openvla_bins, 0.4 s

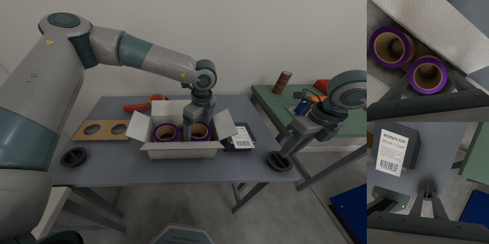R 380 111 481, 0 71 70, 98 -13 14, 26. L 59 49 562, 0 71 70, 69 -51 52, 112. Base. Camera 502, 0 -71 -70

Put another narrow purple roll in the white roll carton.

128 128 128 128 128 128 51 128 131 130 128 128 128 216 128 128 128
